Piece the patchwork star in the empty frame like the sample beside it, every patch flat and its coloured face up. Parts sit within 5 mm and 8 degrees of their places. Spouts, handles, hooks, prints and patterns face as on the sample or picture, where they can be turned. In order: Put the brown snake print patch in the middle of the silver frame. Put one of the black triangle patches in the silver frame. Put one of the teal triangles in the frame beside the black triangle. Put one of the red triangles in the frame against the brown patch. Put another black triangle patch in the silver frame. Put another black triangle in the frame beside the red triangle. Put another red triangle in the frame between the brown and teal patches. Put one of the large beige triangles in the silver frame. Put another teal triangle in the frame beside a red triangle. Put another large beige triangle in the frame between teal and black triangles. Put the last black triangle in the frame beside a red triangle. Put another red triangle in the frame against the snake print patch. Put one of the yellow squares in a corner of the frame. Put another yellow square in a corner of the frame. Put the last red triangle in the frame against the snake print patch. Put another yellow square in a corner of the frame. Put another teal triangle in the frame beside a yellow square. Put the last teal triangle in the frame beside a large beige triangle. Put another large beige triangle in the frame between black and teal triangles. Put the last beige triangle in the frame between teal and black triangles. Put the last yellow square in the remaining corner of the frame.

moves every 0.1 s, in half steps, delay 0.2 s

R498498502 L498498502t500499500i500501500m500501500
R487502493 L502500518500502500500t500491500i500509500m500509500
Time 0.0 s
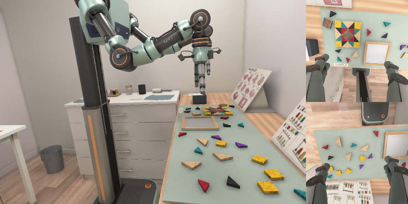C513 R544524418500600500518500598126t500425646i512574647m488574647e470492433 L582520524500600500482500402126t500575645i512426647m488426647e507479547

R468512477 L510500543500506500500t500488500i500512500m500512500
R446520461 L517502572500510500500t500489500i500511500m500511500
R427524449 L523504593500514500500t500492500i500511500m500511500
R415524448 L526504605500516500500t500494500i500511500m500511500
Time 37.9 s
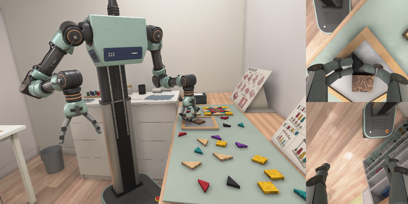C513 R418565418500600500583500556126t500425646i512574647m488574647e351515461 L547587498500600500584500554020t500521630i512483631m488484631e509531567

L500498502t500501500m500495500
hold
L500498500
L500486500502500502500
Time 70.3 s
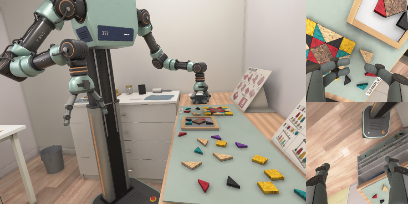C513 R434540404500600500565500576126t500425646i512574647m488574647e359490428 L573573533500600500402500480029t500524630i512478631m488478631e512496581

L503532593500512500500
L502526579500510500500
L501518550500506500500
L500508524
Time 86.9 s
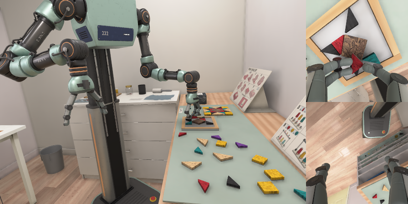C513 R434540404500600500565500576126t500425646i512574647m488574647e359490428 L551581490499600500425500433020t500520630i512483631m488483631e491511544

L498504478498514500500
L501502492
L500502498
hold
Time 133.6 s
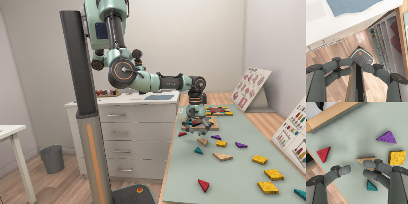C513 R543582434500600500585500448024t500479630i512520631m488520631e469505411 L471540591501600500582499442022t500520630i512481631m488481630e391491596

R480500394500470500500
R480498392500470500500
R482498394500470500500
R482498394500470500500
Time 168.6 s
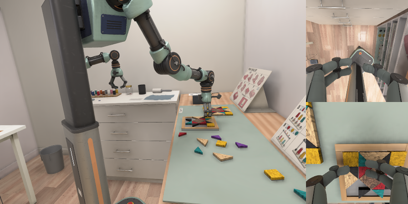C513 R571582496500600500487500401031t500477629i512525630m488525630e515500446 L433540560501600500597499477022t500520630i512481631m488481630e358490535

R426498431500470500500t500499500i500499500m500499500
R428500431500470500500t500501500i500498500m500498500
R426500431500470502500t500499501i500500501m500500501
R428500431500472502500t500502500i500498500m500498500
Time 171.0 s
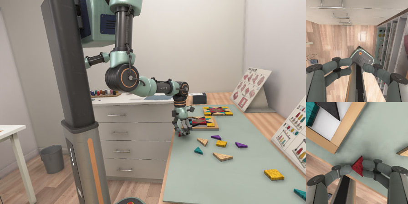C513 R528589456500600500546500411021t500481630i512518631m488518631e471509405 L433540560501600500597499477022t500520630i512481631m488481630e358491535

Ri500499499m500498499
Rt500503498i500498499m500497499
Rt500504498i500497499
Rm500496499
R500500500t500505498i500496499
hold
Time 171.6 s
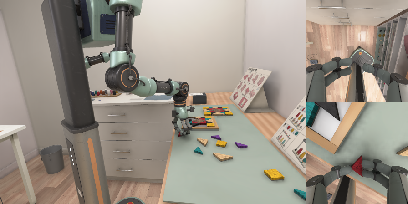C513 R528589456500600500546500411020t500480629i512517630m488518630e471509405 L433540560501600500597499477022t500520630i512481631m488481630e358491535

hold
R498498500
R498494500
R500488498500498500500
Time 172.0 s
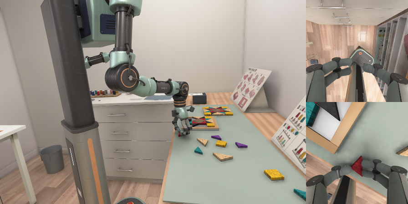C513 R528589456500600500546500411020t500480629i512517631m488518631e471509405 L433540560501600500597499477022t500520630i512481631m488481630e358491535

R502482500
R504478504500498500500
R507474513500496502500
R517474528
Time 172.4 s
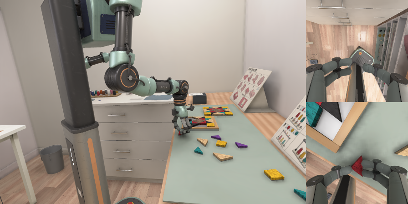C513 R528588456500600500547500412020t500480629i512517631m488518631e471508405 L433540560501600500597499477022t500520630i512481631m488481630e358491535

R526478543500496500500
R535484556500496500500
R540492564500496500500
R543496570500496500500i500495498m500495498
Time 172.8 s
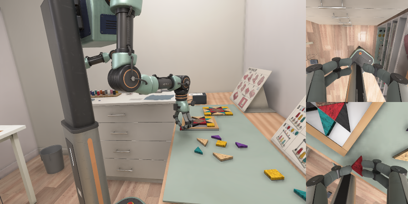C513 R531582462500600500549500413020t500480629i512517631m488518631e473510410 L433540560501600500597499477022t500520630i512481631m488481630e358491535

R544498568500496500500
R542498568500496500500
R542498568
R540500566500496498500
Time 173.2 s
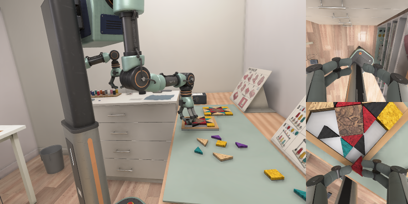C513 R539581474499600500551500414020t500480629i512517631m488517631e482511423 L433540560501600500597499477022t500520630i512481631m488481630e358491535

R542500566
R535502556502496500500
R526504543
R516504526
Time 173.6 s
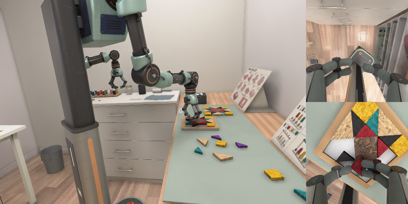C513 R549582491500600499554499416020t500480630i512517631m488517631e492509437 L433540560501600500597499477022t500520630i512481631m488481630e358491535

R507502513
R502500502
R500500498
hold
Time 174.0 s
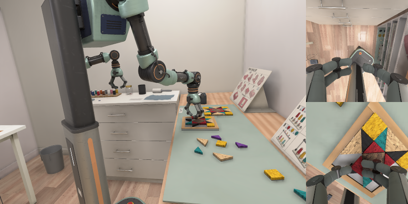C513 R553583497499600500555500416020t500480630i512517631m488517631e498507443 L433540560501600500597499477022t500520630i512481631m488481630e358491535

hold
hold
R500502498500498498500
R500504498
R498508496
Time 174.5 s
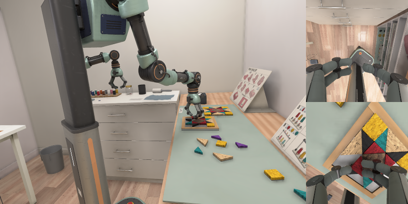C513 R553583498499600500555501416020t500480630i512517631m488517631e498507443 L433540560501600500597499477022t500520630i512481631m488481630e358491535

R500508496
R500508496
R500506496
R498504496
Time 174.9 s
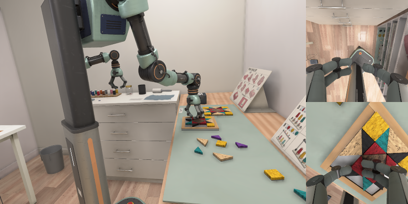C513 R553585497500600500556500417020t500480630i512517631m488517631e498507443 L433540560501600500597499477022t500520630i512481631m488481630e358491535

Rt500504498i500497498m500496498
Rt500501499i500499499m500499499
Rt500499500i500501500m500501500
Rt500498500i500502500m500503500
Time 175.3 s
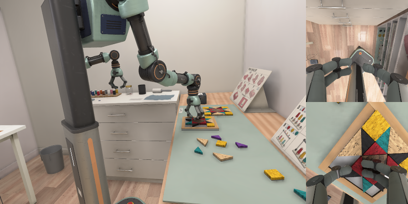C513 R553586497500600500556500417020t500480630i512517631m488517631e498507443 L433540560501600500597499477022t500520630i512481631m488481630e358491535

Rt500496500i500504500m500504500
Rt500498500i500504500
Rm500502500
R500496498
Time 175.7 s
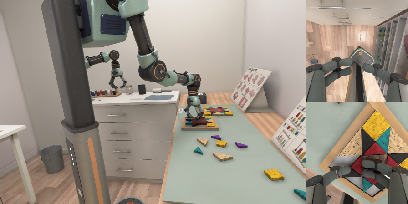C513 R553586497500600500556500417024t500478630i512519631m488519631e498507443 L433540560501600500597499477022t500520630i512481631m488481630e358491535

R500488498
R501482494t500497500i500503500m500504500
R505482472500504500500t500493500i500507500m500507500
R513488445500506500500t500494500i500506500
R522494416500510500500
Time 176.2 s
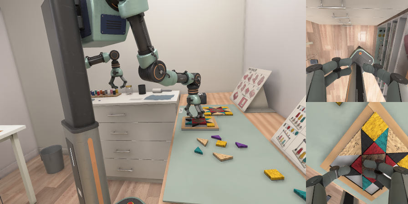C513 R553584497500600500556500417028t500477629i512522631m488522631e498507443 L433540560501600500597499477022t500520630i512481631m488481630e358491535

R526498398500512500500
R527498390500514502500
R529498388500514500500
R529498390500514500500
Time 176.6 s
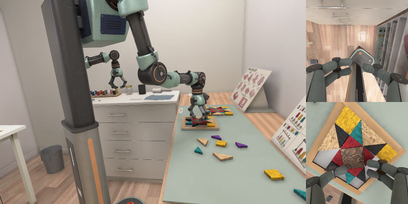C513 R557582482500600500550500413040t500471629i512528631m488528631e498509430 L433540560501600500597499477022t500520630i512481631m488481630e358491535

R526500392500514500500
R529498390500514500500
R526498392500514500500
R529498390500514500500
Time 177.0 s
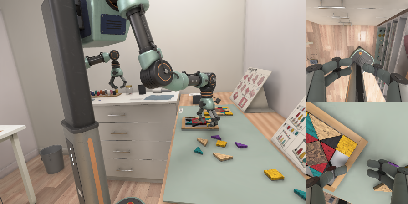C513 R563582459500600500541500409040t500471629i512528631m488528631e502508410 L433540560501600500597499477022t500520630i512481631m488481630e358491535

R526500392500514500500
R527500390500514500500
R526500392500514500500
R527498390500514500500
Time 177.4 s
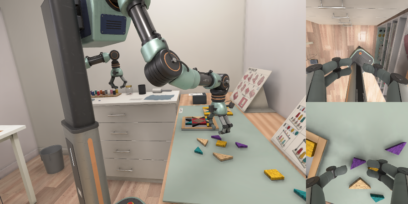C513 R569582436500600500531500405040t500471629i512528631m488528631e508501391 L433540560501600500597499477022t500520630i512481631m488481630e358491535

R526498392500514500500
R526498392500514500500
R526498394500514500500
R526498394498514500500
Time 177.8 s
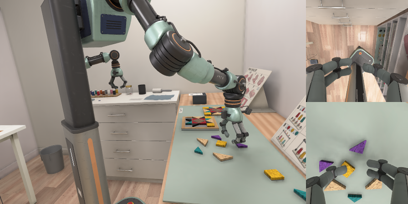C513 R575582414500600500521500402040t500471629i512528631m488528631e514491376 L433540560501600500597499477022t500520630i512481631m488481630e358491535

R527498390498514500500
R526498392500512500500
R526500394500512498500
R523506406500512498500
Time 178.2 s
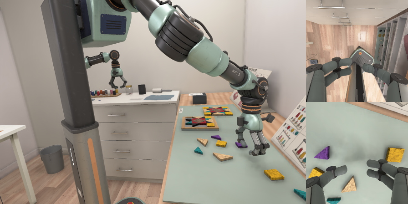C513 R581583391499600500511500401040t500471629i512528631m488528631e518482368 L433540560501600500597499477022t500520630i512481631m488481630e358491535

R519512424500512500500
R510512455
R502506480498502500500
R499502494
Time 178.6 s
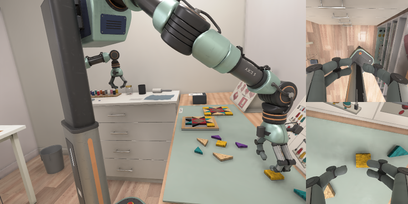C513 R587584371500600501502501400040t500471629i512528631m488528631e522479369 L433540560501600500597499477022t500520630i512481631m488481630e358491535

hold
hold
hold
hold
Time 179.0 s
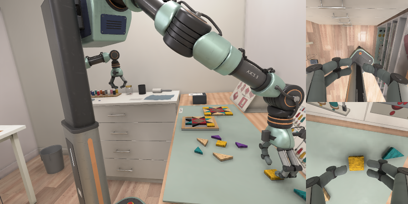C513 R587585369499600500501500400040t500471629i512528631m488528631e523480370 L433540560501600500597499477022t500520630i512481631m488481630e358491535

hold
R498496502
hold
hold
hold
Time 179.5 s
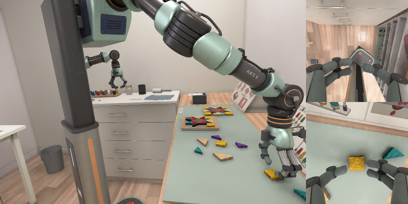C513 R587585369500600500501500400040t500471629i512528631m488528631e523480370 L433540560501600500597499477022t500520630i512481631m488481630e358491535

R498508500
R498518502500502498500
R498522502
R498516500t500507500i500496500m500496500
Rt500508500i500495500m500495500
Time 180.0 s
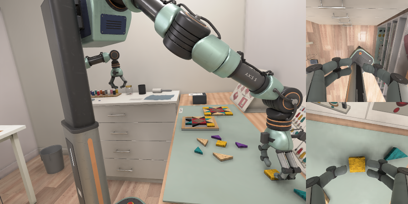C513 R587588369500600500501500400040t500471629i512528631m488528631e523482372 L433540560501600500597499477022t500520630i512481631m488481630e358491535

Rt500506500i500495500m500495500
Rt500498500i500499500m500499500
Rt500500498i500499499m500499499
Rt500501498i500498499m500498499
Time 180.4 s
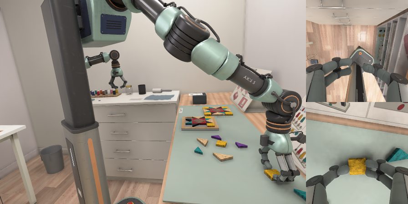C513 R587589369500600500501500400032t500476630i512525631m488525631e523483374 L433540560501600500597499477022t500520630i512481631m488481630e358491535

hold
Rt500503499i500497499m500497499
R498496500
R498492500500498500500
